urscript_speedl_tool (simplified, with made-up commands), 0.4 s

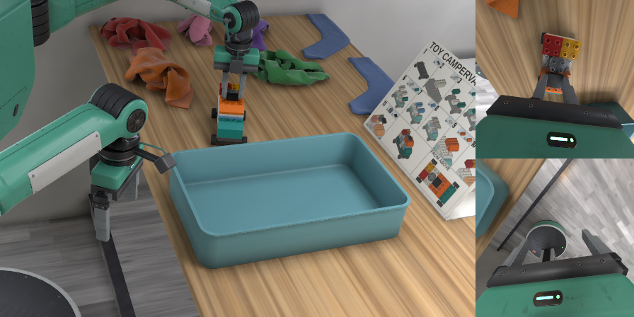R -129 799 947, 0 100 0, -28 0 -96, 110. L 78 906 1587, 0 100 -4, 100 0 2, 31. Base. Camera 1025, 6 57 82, 99 -10 0

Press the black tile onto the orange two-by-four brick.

right: speedl(in_tool([0.000, 0.000, 0.000, 0.00, 0.00, 0.00]), a=5)
right: rq_move(0)
left: speedl(in_tool([0.000, 0.000, 0.000, 0.00, 0.00, 0.00]), a=5)
left: rq_move(207)
set_base([0.000, 0.000, 0.000])
